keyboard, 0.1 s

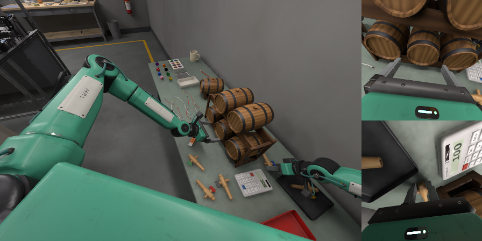R 468 662 237, -23 91 35, -97 -21 -9, 29. L 171 576 409, 84 47 28, 31 0 -95, 110. Base. Camera 681, 0 76 64, 100 0 0

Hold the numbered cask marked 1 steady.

R> x26
